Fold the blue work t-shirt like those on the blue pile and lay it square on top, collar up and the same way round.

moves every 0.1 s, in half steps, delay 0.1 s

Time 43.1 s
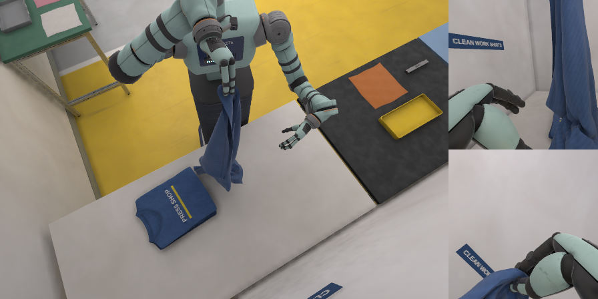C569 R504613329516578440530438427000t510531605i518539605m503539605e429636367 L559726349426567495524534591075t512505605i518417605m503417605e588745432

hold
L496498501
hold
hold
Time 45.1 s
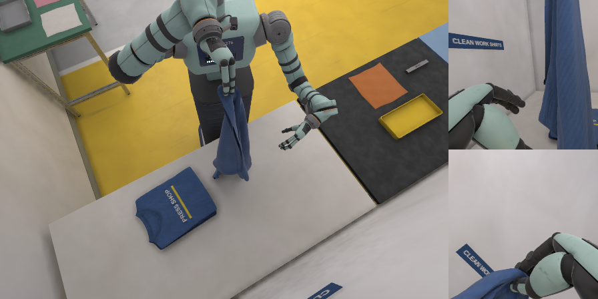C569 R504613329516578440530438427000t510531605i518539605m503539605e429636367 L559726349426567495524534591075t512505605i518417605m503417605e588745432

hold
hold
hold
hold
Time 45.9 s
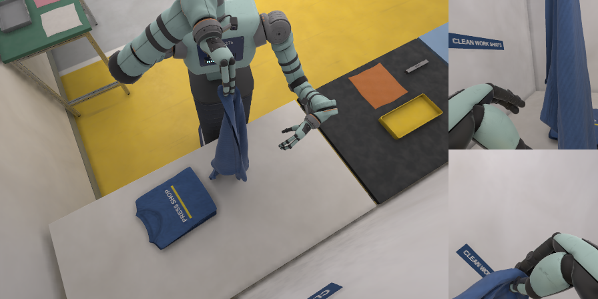C569 R504613329516578440530438427000t510531605i518539605m503539605e429636367 L559726349426567495524534591075t512505605i518417605m503417605e588745432

hold
hold
hold
hold
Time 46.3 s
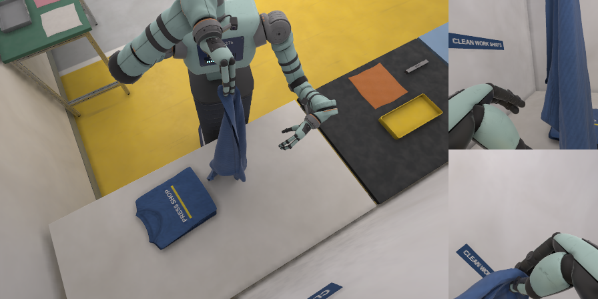C569 R504613329516578440530438427000t510531605i518539605m503539605e429636367 L559726349426567495524534591075t512505605i518417605m503417605e588745432

hold
hold
hold
hold
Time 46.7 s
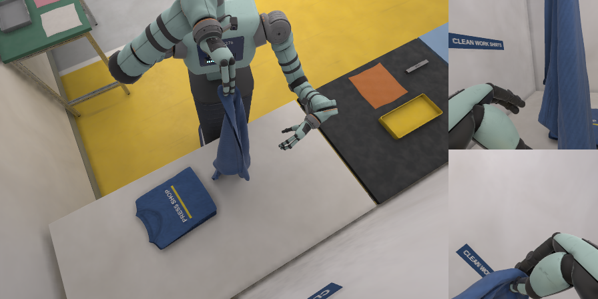C569 R504613329516578440530438427000t510531605i518539605m503539605e429636367 L559726349426567495524534591075t512505605i518417605m503417605e588745432

hold
hold
hold
hold
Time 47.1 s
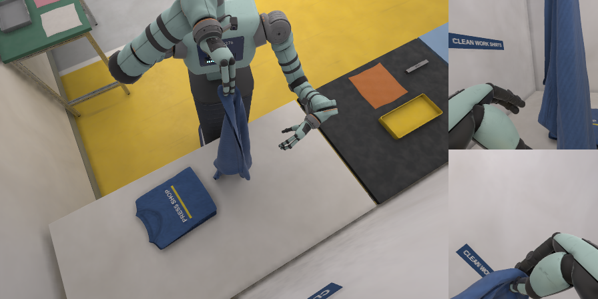C569 R504613329516578440530438427000t510531605i518539605m503539605e429636367 L559726349426567495524534591075t512505605i518417605m503417605e588745432

hold
hold
hold
hold
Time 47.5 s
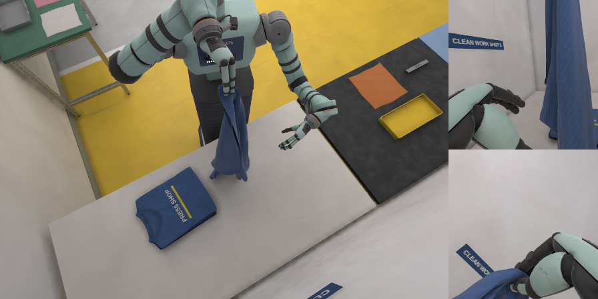C569 R504613329516578440530438427000t510531605i518539605m503539605e429636367 L559726349426567495524534591075t512505605i518417605m503417605e588745432

hold
hold
R495496506500496500500 L498500501501498504500
R495494510500490500500 L498504501503496510500
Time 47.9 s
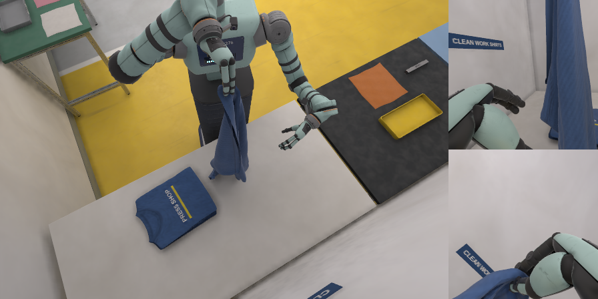C569 R504613329516578440530438427000t510531605i518539605m503539605e429636367 L559726349426567495524534591075t512505605i518417605m503417605e588745432

R493492513500486500500 L499510503506496513500e484512503
R493492513500482500500 L497514503509496514500
R492490515500480500500 L496516501509494516500
R490488516500478500500 L496516501509494516500
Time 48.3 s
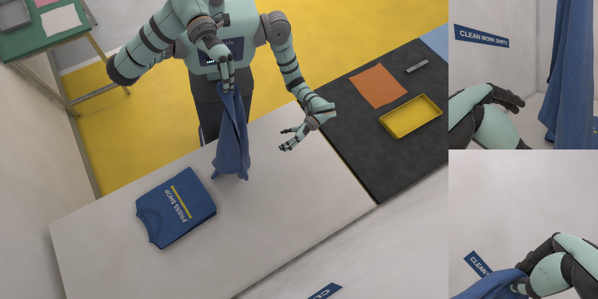C569 R504612331523579442539438431000t510531605i518539605m503539605e427638366 L559729349419559495518531593075t512505605i518417605m503417605e585747433

R492490515500478500500 L496516501510494518500
R493490517500478500500 L497518503510494518500
R493490517500476500500 L499518503510494518500
R494490514500476500500 L498518501510494518500
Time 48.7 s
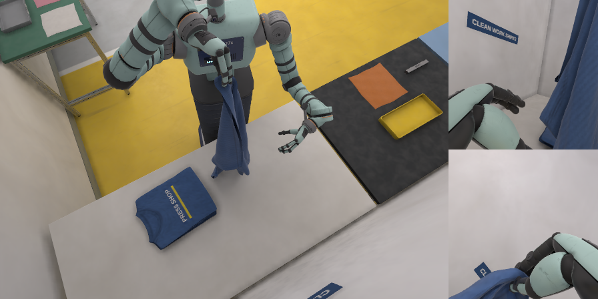C569 R503610334532579447550438439000t510531605i518539605m503539605e423640365 L558733349412548496509526596075t512505605i518417605m503417605e582749436

R494490514500478500500 L496518501510494518500
R492490515500478500500 L497518503510494518500
R492488515500478500500 L499518503510494518500
R492490515500476500500 L499518503510494518500
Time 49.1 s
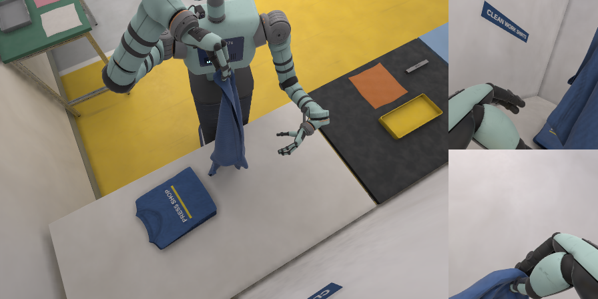C569 R502609337541579453560438449000t510531605i518539604m503539605e421643364 L557737349407536495502519598075t512505605i518417605m503417605e578751439

R495490516500476500500e503518491 L496518501510494518500e478508505
R495490516502478499500 L496518501512494517500e477508505
R494490514502478499500 L497518503512494517500
R495490516500478500500 L497518503510494518500
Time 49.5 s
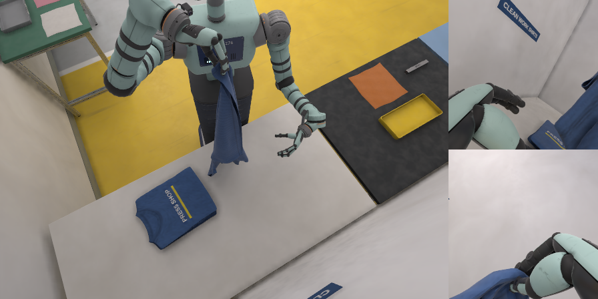C569 R501607340547579460567439458000t510531605i518539604m503539605e421646362 L557741349403525493496511599075t512505605i518417605m503417605e574753441

R495490516500478500500 L497516503509494516500
R496490514500480500500 L497514503507496515500e497502509
R497492511500484500500 L498510501506496513500e506500511
R497494509500488500500 L499506503505496509500e507500508
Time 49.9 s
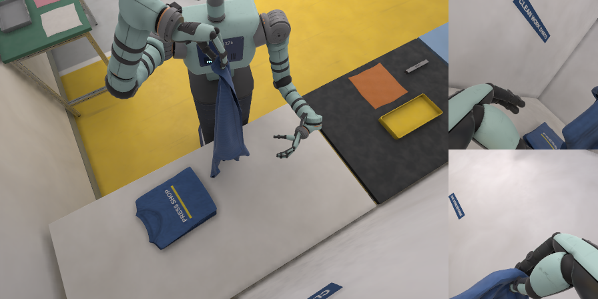C569 R501606343554579469574439471000t510531605i518539604m503539605e422648361 L556745349401511491491503600075t512505605i518417605m503417605e571754443

L499504503504498505500
hold
hold
hold
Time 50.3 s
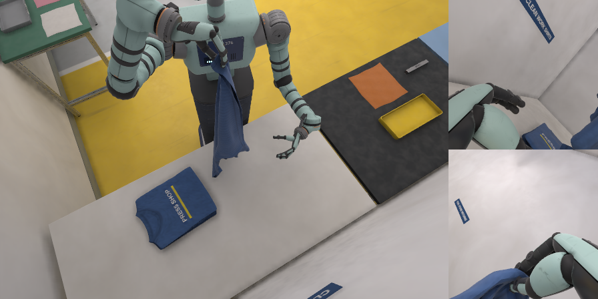C569 R500606344555579471575439474000t510531605i518539604m503539605e423648361 L556746349401508490489500599075t512505605i518417605m503417605e572755444

hold
hold
hold
hold
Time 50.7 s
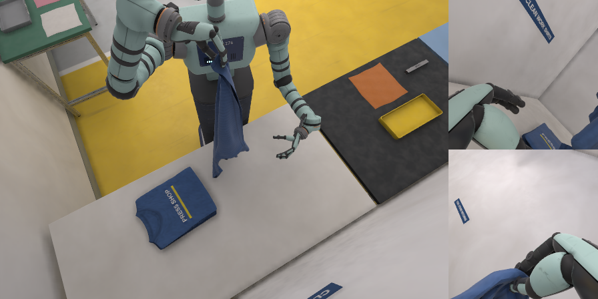C569 R500606344555579471575439474000t510531605i518539604m503539605e423648361 L556746349401508490489500599075t512505605i518417605m503417605e572754444

hold
hold
hold
hold
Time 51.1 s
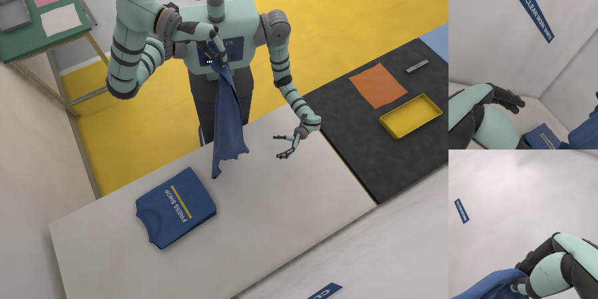C569 R500606344555579471575439474000t510531605i518539604m503539605e423648361 L556746349401508490489500599075t512505605i518417605m503417605e572754444

hold
hold
hold
hold
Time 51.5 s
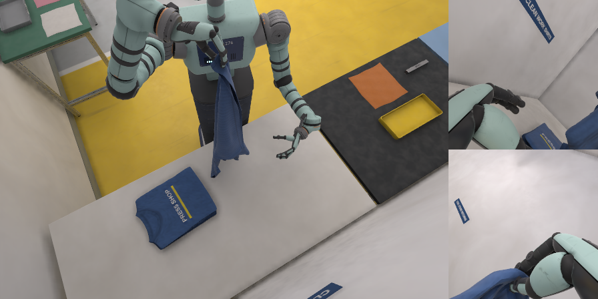C569 R500606344555579471575439474000t510531605i518539604m503539605e423648361 L556746349401508490489500599075t512505605i518417605m503417605e572754444

hold
hold
hold
hold
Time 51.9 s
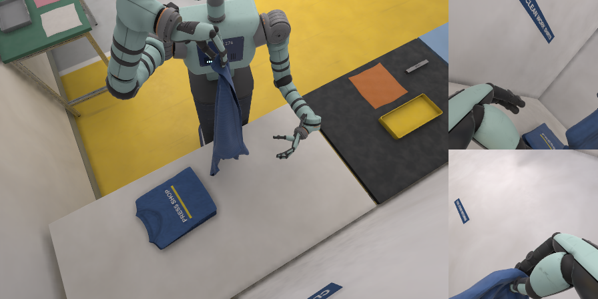C569 R500606344555579471575439474000t510531605i518539604m503539605e423648361 L556746349401508490489500599075t512505605i518417605m503417605e572754444

hold
hold
hold
L489494497500502500500t501499500i500501500m500502500
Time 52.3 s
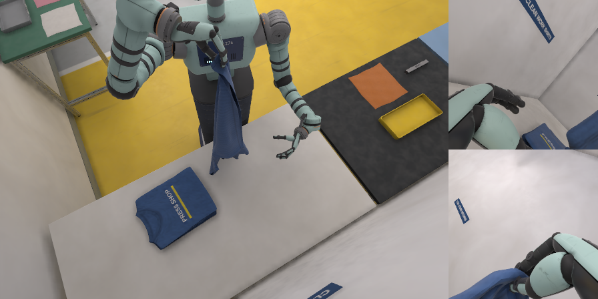C569 R500606344555579471575439474000t510531605i518539604m503539605e423648361 L556746349401508490489500599075t512505605i518417605m503417605e572754444

L476490491498504501500t501493500i500507500m500508500
L462488485499506503500t500488500i500512500m500512500
L450486480499508503500t500491500i500508500m500503500e497496478
L443486480499510503500t500493500m500503500e505494477
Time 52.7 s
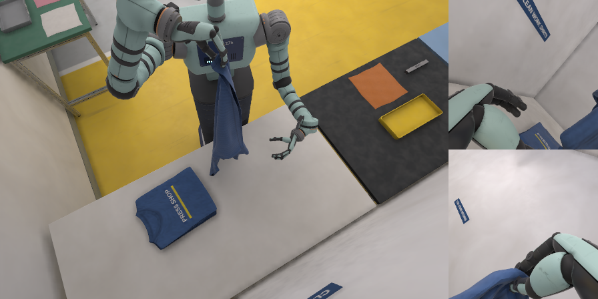C569 R501605344555579471575439474000t510531605i518539604m503539605e423648361 L550744346400507493493500600058t513496605i518425606m503426605e571754442

L444488482501510504500t500499500i500501500m500502500e499496477
L443490487501510504500t500496500i500502500m500502500e502496480
L442490489499508503500t501484499i500511500m500506500e500496481
L443494491499506503500t500499500i500501500m500501500e493498485
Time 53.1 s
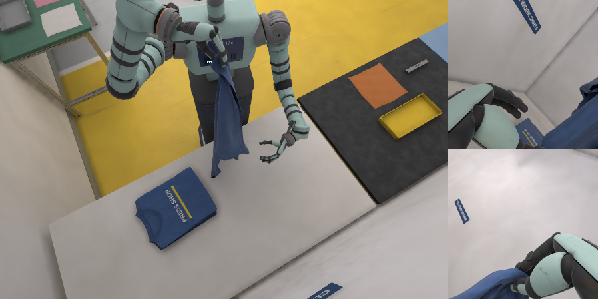C569 R500606344555579471575439474000t510531605i518539604m503539605e423648361 L537742342400505501501500600051t513492605i518428606m503427605e571753437

L441496493t500489498i500508499m500506499e495498491
L441498498t499507500i500496500m500500501e497500497
L442496504i500497500m500500501e500500500
L455496504e498500501
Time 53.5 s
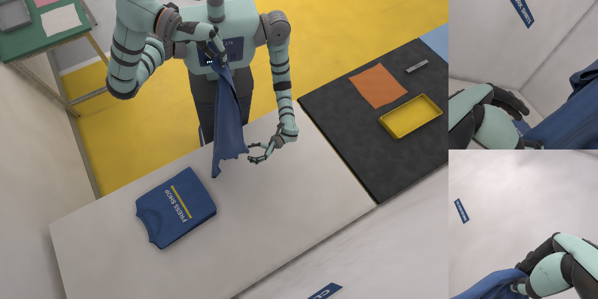C569 R500606344555579471575439474000t510531605i518539604m503539605e423648361 L524742341400504503503500600041t513486604i518433605m503431605e570753436

L470498505t500504500m500499500
L485498505
hold
hold
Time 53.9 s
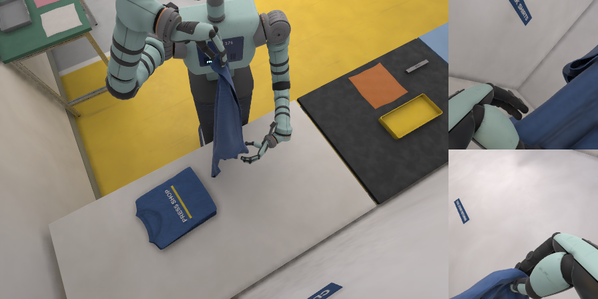C569 R500605344555579471575439474000t510531605i518539604m503539605e423648361 L519742342400504503503500600049t512491604i518430606m503429606e569753436

L501496502
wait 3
L501498502
hold
hold
Lt500497500i500502500m500503500
Lt500495500i500505500m500505500
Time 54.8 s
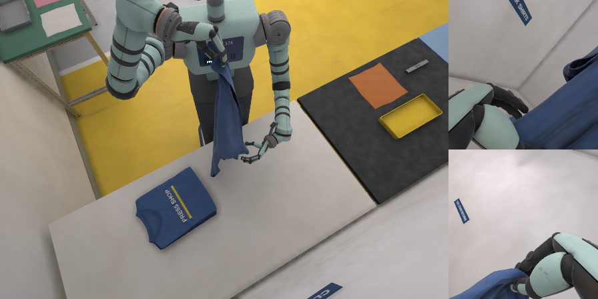C569 R500606344555579471575439474000t510531605i518539604m503539605e423648361 L519742341400504503503500600049t512492604i518430606m503429606e569753436

Lt500495500m500505500
Lt500495500i500505500m500506500
Lt500496500i500505500m500506500
Lt500496500i500506500m500506500
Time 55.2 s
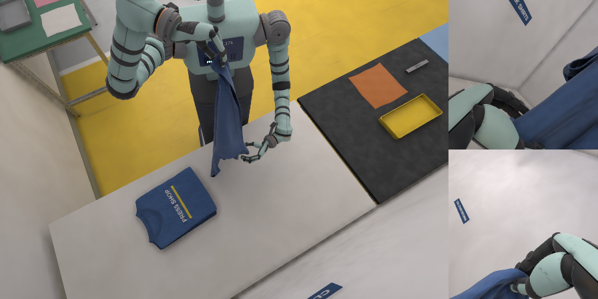C569 R500606344555579471575439474000t510531605i518539604m503539605e423648361 L519742341400504503503500600038t512486604i518435606m503436606e569753436

Lt500496500i500506500m500506500
Lt500496500i500506500m500506500
Lt500496500i500506500m500506500
Lt500496500i500506500m500506500
